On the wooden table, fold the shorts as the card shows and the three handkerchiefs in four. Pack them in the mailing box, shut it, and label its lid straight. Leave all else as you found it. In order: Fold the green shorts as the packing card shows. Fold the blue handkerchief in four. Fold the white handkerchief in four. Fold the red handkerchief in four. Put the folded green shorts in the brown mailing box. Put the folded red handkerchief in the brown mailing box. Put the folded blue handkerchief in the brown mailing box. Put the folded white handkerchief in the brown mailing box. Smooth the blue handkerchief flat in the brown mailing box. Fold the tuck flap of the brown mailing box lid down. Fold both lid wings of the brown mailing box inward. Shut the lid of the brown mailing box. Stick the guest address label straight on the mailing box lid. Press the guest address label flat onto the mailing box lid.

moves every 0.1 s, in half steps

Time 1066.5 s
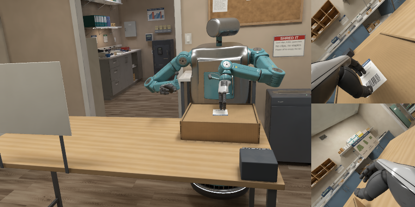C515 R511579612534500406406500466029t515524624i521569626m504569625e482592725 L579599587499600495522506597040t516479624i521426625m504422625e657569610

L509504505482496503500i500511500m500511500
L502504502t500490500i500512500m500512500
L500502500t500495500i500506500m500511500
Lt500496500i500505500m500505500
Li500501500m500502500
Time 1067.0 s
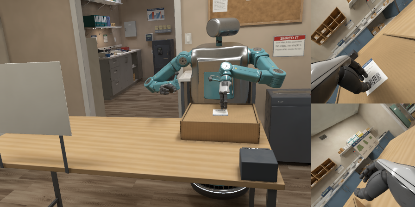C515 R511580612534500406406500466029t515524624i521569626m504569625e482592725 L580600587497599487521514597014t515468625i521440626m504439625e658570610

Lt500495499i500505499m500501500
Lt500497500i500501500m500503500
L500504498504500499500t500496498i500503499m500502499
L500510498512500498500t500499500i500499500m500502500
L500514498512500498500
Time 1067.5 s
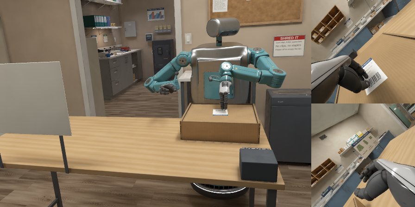C515 R511579612534500406406500466029t515524624i521569626m504569625e482592725 L580601587498600491521510597006t515463624i521443625m504441625e658571610

L500514500t500501501
L500510500502500500500
L500506500
Lt500501500
hold
Lt500502500
Lt500505500i500497500m500497500
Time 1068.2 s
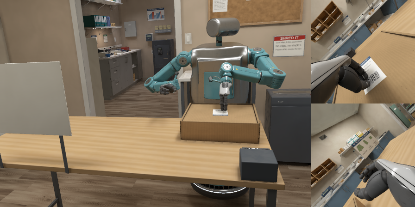C515 R511580612534500406406500466029t515524624i521569626m504569625e482592725 L580602587499600494521507598007t515464624i521442625m504442625e658571611

L500504498496500501500t500507500i500496500m500496500e502494498
L499504494i500497500m500497500
L499504492t500511501i500494500m500494500
L498504490502500500500i500496500m500497500
L496504490504500499500t500514501i500492500m500492500
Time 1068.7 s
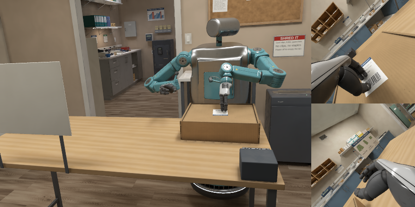C515 R511579612534500406406500466029t515524624i521569626m504569625e482592725 L579602585498600492520508598020t515471624i521436625m504436625e658570610

L496504490504500499500t500510501i500497500m500497500
L498504490t501514500i500493500m500492500
L498504490502500498500t501510500i500497500m500497500
L499504492t501514500i500492500m500492500
L499504492502500500500t500509500i500496500m500497500
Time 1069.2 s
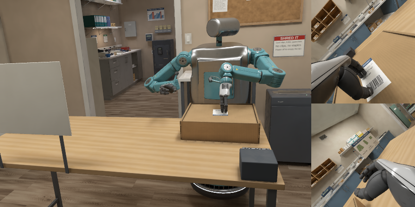C515 R511580612534500406406500466029t515524624i521569626m504569625e482592725 L579602583499600495520505598039t515483624i521429625m504429625e657569610

L498504490t501513500i500492500m500492500
L498504490t500507500i500496500m500496500
L498504490t500511499i500491500m500489500
L498504490t500506500i500493500m500491500
L498504490502500500500t500509499i500487500m500485500
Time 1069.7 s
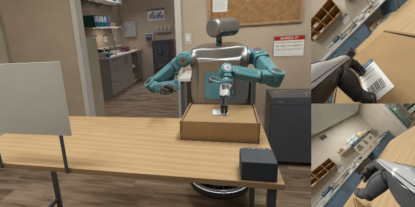C515 R511579612534500406406500466029t515524624i521569626m504569625e482592725 L578602581499600496520504598062t516496624i521419625m504420625e656569610

L498504490t500501500m500487500
L498504488t500503500i500485499m500483499
L498504488t500500501i500487499m501484499
Li500495500
Li500503501
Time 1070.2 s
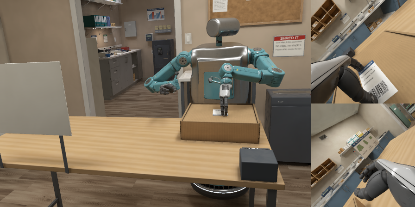C515 R511580612534500406406500466029t515524624i521569626m504569625e482592725 L578603578499600497520503598089t516502624i521399625m505397624e656569610

Lt499498501i500506501m500504501
Lt499497501i500502501m499503502
Lt500492501i500504501m499505502
L502496500t500486501i500507501m499505501
L502486502t501485501i500508501m500506501
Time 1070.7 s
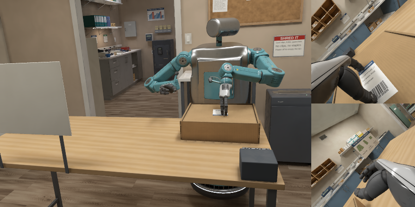C515 R511580612534500406406500466029t515524624i521569626m504569625e482592725 L578602578499600497521503598078t515496625i521407626m504400625e656569610

L497482509498500500500t500490500m500504500
L489488520494500501500t500493499i500505500m500504500
L484496527494500501500t499506499i500495499m500501500
L482500527494500501500t500502499i500500499m500506500
L482500525494500501500t500497500i500505499m500511500
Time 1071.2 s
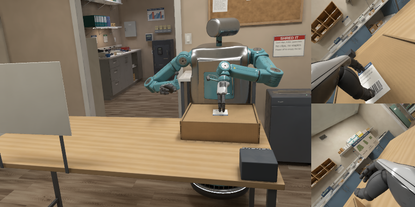C515 R511580612534500406406500466029t515524624i521569626m504569625e482592725 L575600583498600493520507598066t515489625i521410626m504406626e653569610

L480500526494500501500t500490499i500508499m500511499
L480502528494500501500t500490500i500510500m500512500
L482502527492500501500t500491500i500511500m500512500
L487502520t500491500i500512500m500512500
L493504509t500491500i500513500m500512500
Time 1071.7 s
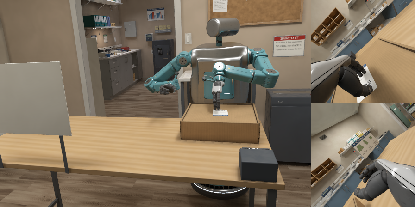C515 R511580612534500406406500466029t515524624i521569626m504569625e482592725 L570600589497599487520513597036t515477625i521426626m504425625e648570611

Lt500491500i500513500m500512500
Lt500491500i500512500m500512500
L500500500t500498499i500503499m500501499
Lt500493498i500505498m500502499
Lt500498500i500502500m500504500
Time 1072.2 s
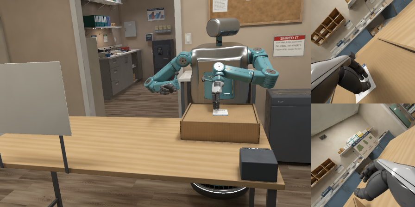C515 R511580612534500406406500466029t515524624i521569626m504569625e482592725 L570600590497599487520513597014t516467624i521439625m504436625e648570611

Lt500497500i500504500m500503500
L500502500t500495498i500505499m500503499
L500508498506500499500t499500500i500501500m500502500e500494498
L500512498512500498500t500499500i500501500m500501500
L500512498510500498500t500496499i500503499m500502499
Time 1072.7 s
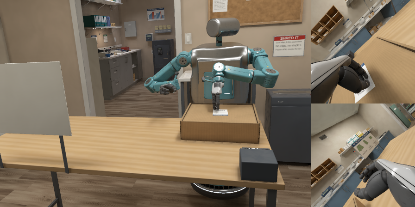C515 R511580612534500406406500466029t515524624i521569626m504569625e482592725 L570602589498600491520509597006t515463623i521443625m504441625e648570611

L500512500t500502501i500499500m500501500
L500508500m500500501
Lt500505502
Lt500506502i500498501
Lt500506502
Lt500507502
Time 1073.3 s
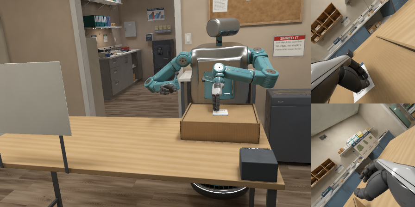C515 R511580612534500406406500466029t515524624i521569626m504569625e482592725 L570602589498600493520507598005t515461623i521442625m504442625e648570611

L500508498502500498500t500512502i500496500m500496500
L499508496t500513502
L499508494504500499500t500515502i500495500m500495500
L499508494t500517502i500495500m500495500
L499508494t500516501
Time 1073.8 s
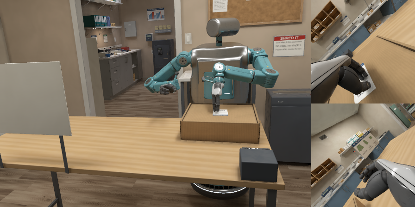C515 R511580612534500406406500466029t515524624i521569626m504569625e482592725 L570602588498600495520505598017t515469624i521436625m504436625e648570611

L499508494502500498500t500519501i500494500m500494500
L499510492t500515500i500496500m500496500
L499508492t500517500i500493500m500493500
L499508494i500496500m500496500
L499508494t499515499i500493500m500493500
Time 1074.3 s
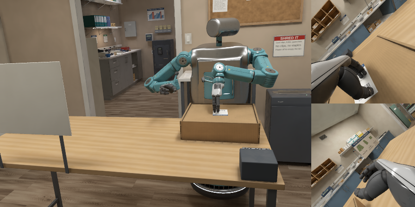C515 R511580612534500406406500466029t515524624i521569626m504569625e482592725 L569602586499600496520504598039t516483624i521429625m504429625e647569611

L499508494500502500500
L499508492t499512499i500491500m500491500
L498508490t500505500i500489500m500489500
L498506490t500497501i500486500m500487500
L498506490t500497501i500484499m500485500
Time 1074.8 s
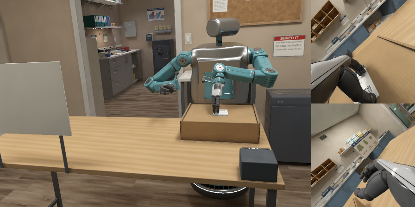C515 R511579612534500406406500466029t515524624i521569626m504569625e482592725 L569602584499600496521505598064t515497624i521418625m504417625e647569611

L498506490i500486499m500487500
L500506488t500500501i500490500m500487500
L500506488t501499501i500499501m500490500
L501506492i500503501
Li500503500
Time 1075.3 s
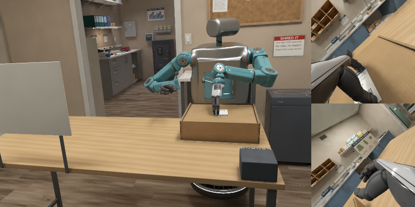C515 R511579612534500406406500466029t515524624i521569626m504569625e482592725 L568602582499600496521504598083t515501624i521405625m504402624e647569611

Lt500491501i500504501m500504501
Lt500485501i500506501m500508501
Lt501483501i500508501m500509501
L501508496
L498508490t501488500i500504500m500504500
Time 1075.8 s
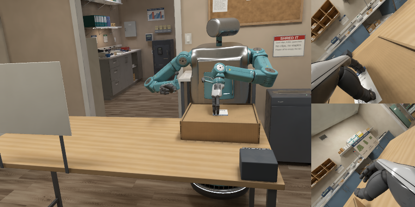C515 R511579612534500406406500466029t515524624i521569626m504569625e482592725 L568602582499600497521504598066t515493625i521414626m504409625e647569611

L497510484t500493500
L497510480t500497500i500499500
L496510478t500501500i500497500
L494510479t500502500i500495500m500499500
L495510481t500501500
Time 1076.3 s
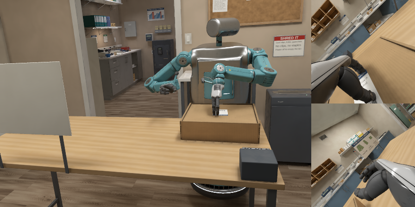C515 R511579612534500406406500466029t515524624i521569626m504569625e482592725 L567602577499600496521504598068t515496625i521414626m504411625e645568611

L497510480t501500500i500495500
L497508480t501501500i500496499m500498500
L496508478i500496499
L494508479i500496499m500497500
L495508481t500497500
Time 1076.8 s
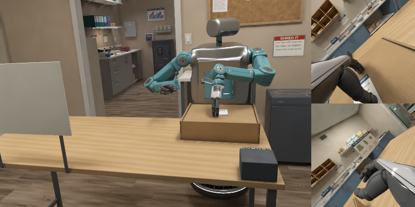C515 R511579612534500406406500466029t515524624i521569626m504569625e482592725 L565602572499600496521504598077t515501624i521409625m504410625e643567611

L497508482
L498508488i500503500m500499500
Li500501500m500498500
Lt500495500
Li500499500m500498501
Lt501493500m500498501
L502502500t501495501i500498500m500496501
L503492506t501496501
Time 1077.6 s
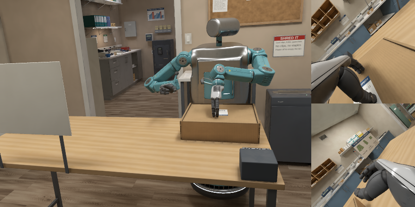C515 R511579612534500406406500466029t515524624i521569626m504569625e482592725 L565602571499600496521504598074t515498624i521409625m504409625e642567611

L504482512t500498501i500498500m500495500e505486495
L503474516t500502500m500499500
L503470516t500504500i500498500
L503472516t500504500
L507478531498502500500
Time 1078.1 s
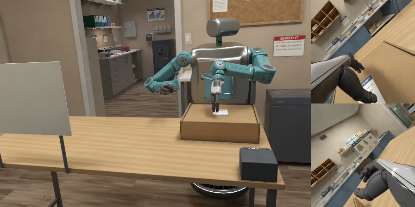C515 R511579612534500406406500466029t515524624i521569626m504569625e482592725 L566596574499600496521504598078t515499625i521406625m504406626e644563610

L513486557490508504500
L519494576487512504500
L520498582485514505500
L520498582485514505500e526512500
L520498582485514505500e520508501
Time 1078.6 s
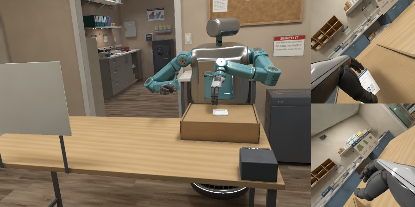C515 R511580612534500406406500466029t515524624i521569626m504569625e482592725 L570593593494598484530517594080t515500625i521406625m504406626e651567610

L520496582487514504500e512508502
L520496582487514504500e507510503
L518498582485514505500e498510502
L518498584485514505500e490510504
L515506564488510504500e490512504
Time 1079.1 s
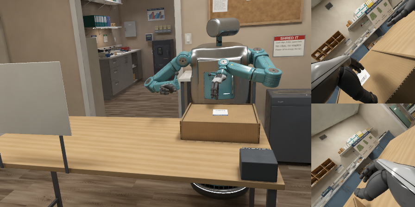C515 R511580612534500406406500466029t515524624i521569626m504569625e482592725 L574592612487595472540531586080t515500625i521406625m504406626e652569610

L507522531e499514504
L501536506500502500500
L500540498
L500540498
L500538498
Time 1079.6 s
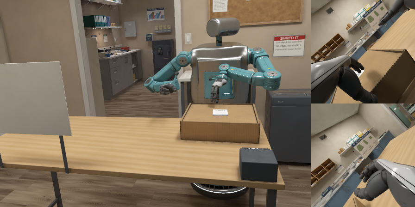C515 R511580612534500406406500466029t515524624i521569626m504569625e482592725 L576600618484594469543535584080t515500625i521406625m504406626e654574612

L500530498
hold
L500504500
hold
hold
L497500494
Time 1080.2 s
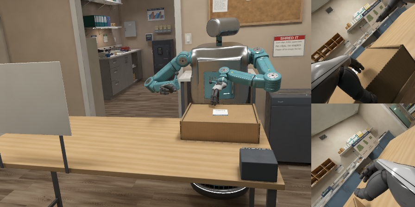C515 R511580612534500406406500466029t515524624i521569626m504569625e482592725 L576604618484594470543534584080t515500625i521406625m504406626e655576613

L496500488
L496498487
L498498486
L495500485
L495500483e503490495
